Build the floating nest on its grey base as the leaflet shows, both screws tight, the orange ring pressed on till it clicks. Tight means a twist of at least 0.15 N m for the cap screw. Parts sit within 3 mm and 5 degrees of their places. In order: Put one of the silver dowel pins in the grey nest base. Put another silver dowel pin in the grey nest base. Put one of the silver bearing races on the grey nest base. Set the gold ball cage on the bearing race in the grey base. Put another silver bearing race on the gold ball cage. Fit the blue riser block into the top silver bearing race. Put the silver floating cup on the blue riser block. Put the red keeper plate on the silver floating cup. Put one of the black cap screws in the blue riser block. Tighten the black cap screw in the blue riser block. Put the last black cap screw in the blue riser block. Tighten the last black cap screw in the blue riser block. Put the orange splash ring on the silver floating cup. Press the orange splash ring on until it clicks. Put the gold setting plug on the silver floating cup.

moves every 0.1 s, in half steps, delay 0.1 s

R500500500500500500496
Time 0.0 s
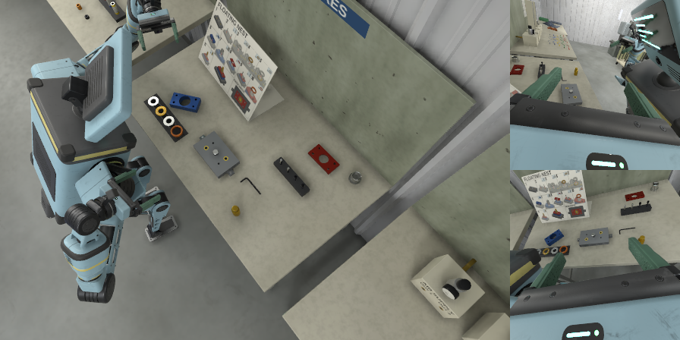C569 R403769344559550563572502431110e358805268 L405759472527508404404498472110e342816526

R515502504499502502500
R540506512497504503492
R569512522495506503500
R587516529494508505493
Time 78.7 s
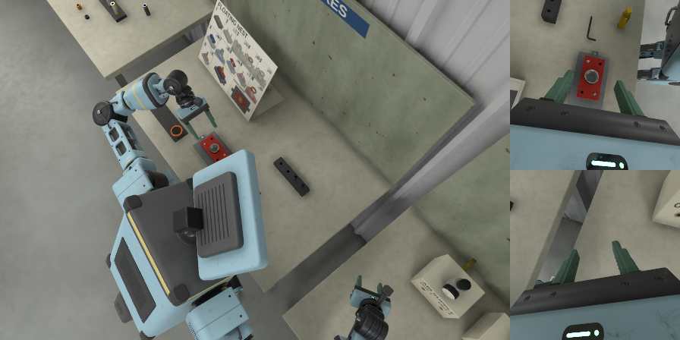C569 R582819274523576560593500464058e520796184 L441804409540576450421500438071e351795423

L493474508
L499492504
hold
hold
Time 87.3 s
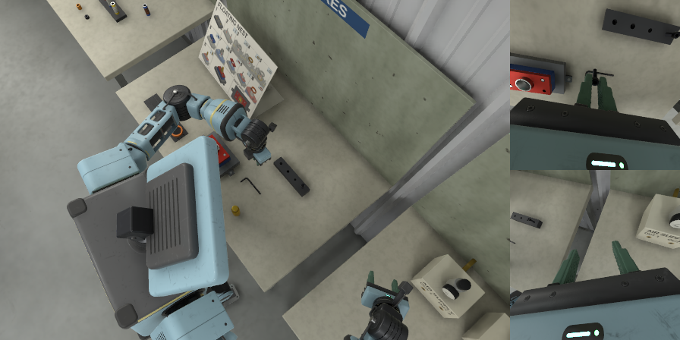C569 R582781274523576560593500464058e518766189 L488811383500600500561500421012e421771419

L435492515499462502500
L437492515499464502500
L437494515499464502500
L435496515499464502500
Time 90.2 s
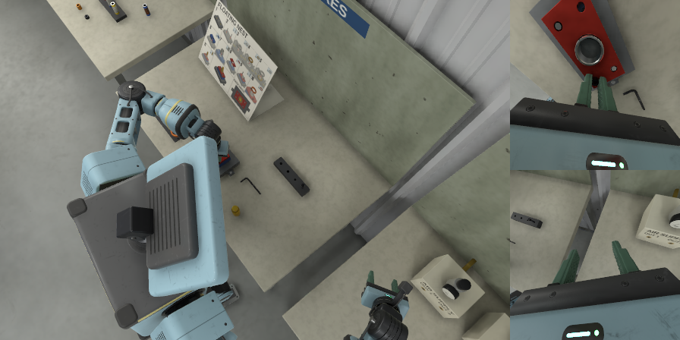C569 R581780274523576560593499464058e519766189 L449830392500600500599500488012e380774427

hold
L502506499498544499500
L502506499500590500500
L502506499501608498500
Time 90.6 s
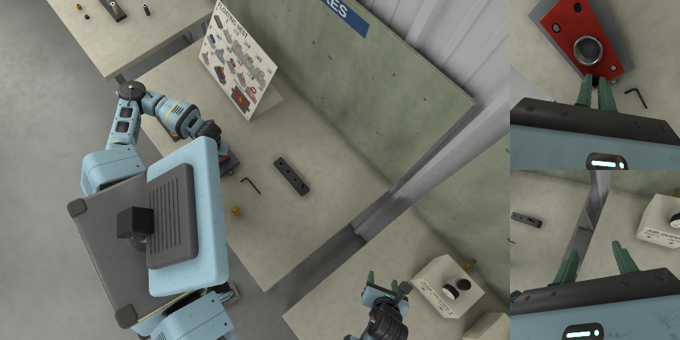C569 R581781274523577560593500464058e519766189 L449830392500600500597500476012e380774427

L502506499499612498500
L502506499498612499500e501490502
L502506499501612498500
L502506499501612498500
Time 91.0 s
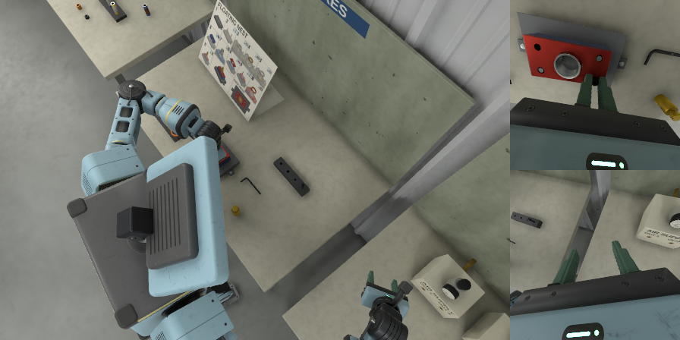C569 R581780274523576560593500464058e519766189 L449830392499600500549500413012e381773427

L502506499498612499500
L502506499498612499500
L502506499499610498500
L502506499501610498500e501490502
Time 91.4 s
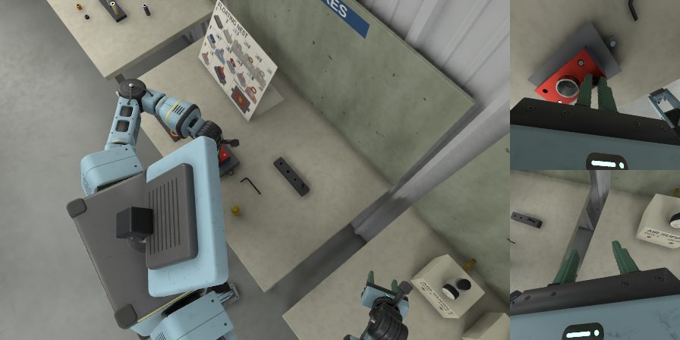C569 R581781274523576560593500464058e519766189 L449830392499600500469500405012e381772427

L502506499501612498500
L502504499499612498500
L502504499498612499500
L502504499500612500500
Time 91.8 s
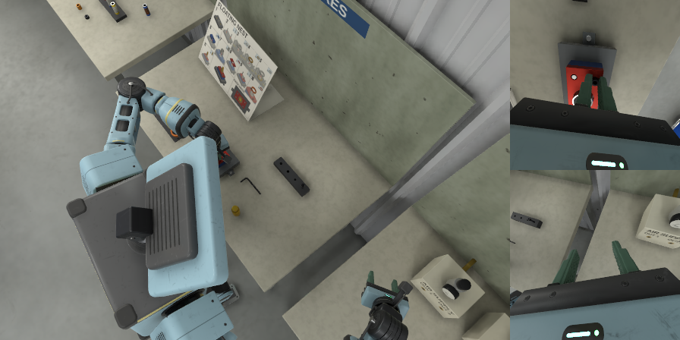C569 R581781274523576560593500464058e518766189 L449830392500600501410500457012e381770428

L502504499501610498500
L502504499499612498500e501490502
L502504499499612498500
L501504498501612498500
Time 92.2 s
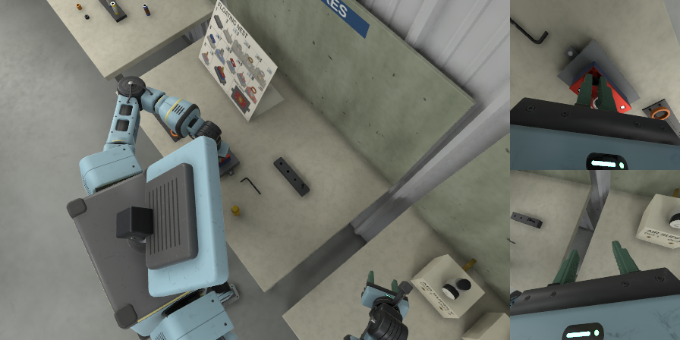C569 R581781274523576560593500464058e519766189 L449830392500600500407500538012e381769428

L501504498501612498500
L501504498500612500500
L501504498500610500500
L501504498499612498500e502490501
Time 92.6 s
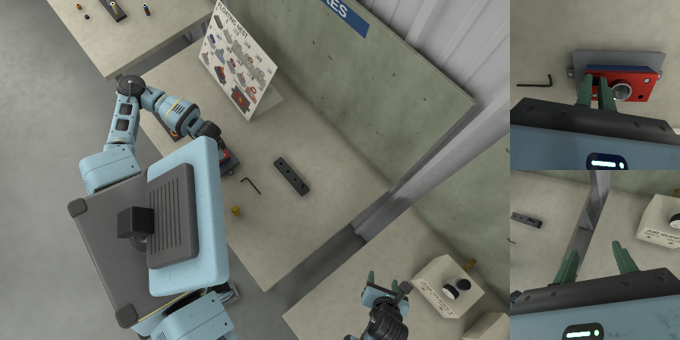C569 R581780274523576560593500464058e519766189 L449830392500600500465500594012e381768428

L501504498499604498500
L501504498500566500500
L501504498500526500500
hold
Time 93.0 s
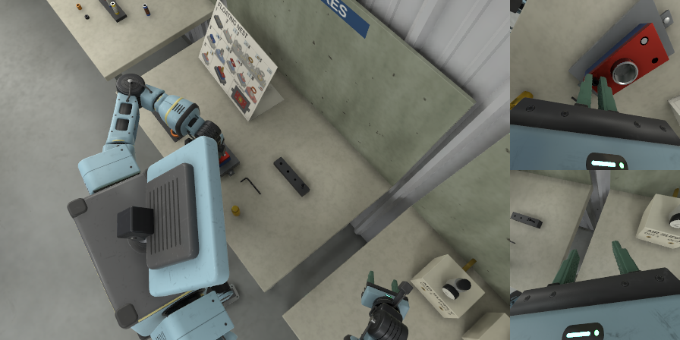C569 R581781274523576560593500464058e519766189 L449830392501600500532500595012e381766428

hold
L501504498500500500510
hold
hold
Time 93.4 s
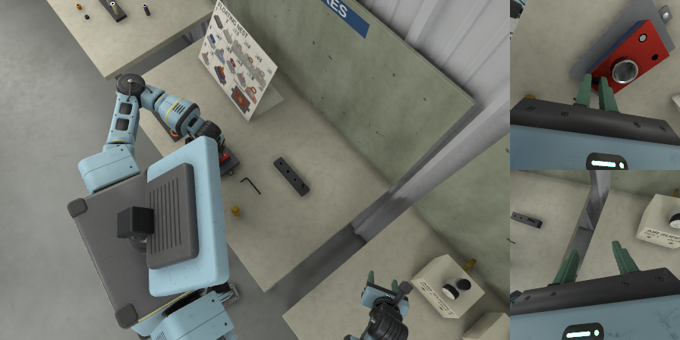C569 R582781274523576560593500464058e519766189 L449831392500600500534500594021e381766428

hold
L500500500500498500500
L500502500500484500500
L500502500499466502500
